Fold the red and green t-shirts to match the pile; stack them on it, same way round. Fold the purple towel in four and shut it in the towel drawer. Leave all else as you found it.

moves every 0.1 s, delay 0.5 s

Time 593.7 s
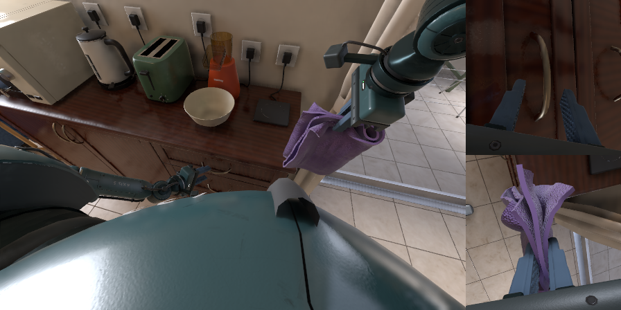C554 R559570316502596527524473593011e622521261 L475660336559553561463585462042e392576290 E515555

L503503503
L504503503500500499500
L503503503e505502504
L503504503
L503503504
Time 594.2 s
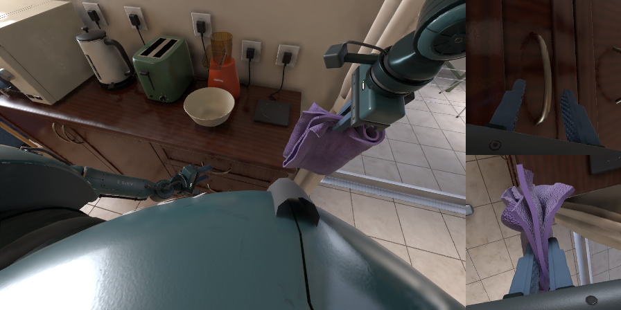C554 R559570316502596527524473593011e622521261 L476661338559553561463585462042e394577291 E515555

L503503504
L504503504
L504503504
L503503504500499500500
L503503504
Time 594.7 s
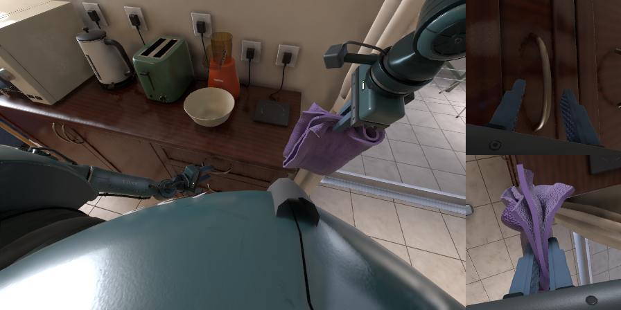C554 R559570316502596527524473593011e622521261 L478663339559553561464585462042e396579292 E515555

L504503503
L504504503
L503504503
L502503503
L503503503
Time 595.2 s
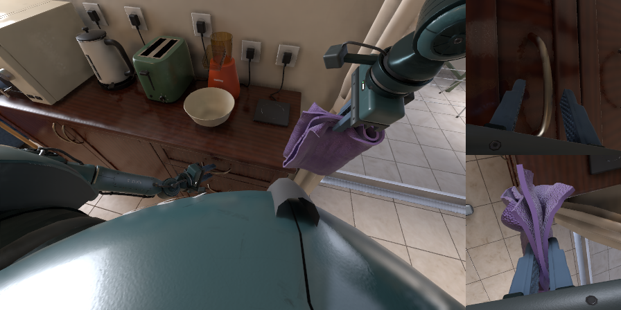C554 R559570316502596527524473593011e622521261 L480665341559553562464585462042e398581293 E515555

L504503504
L500500500
hold
hold
hold
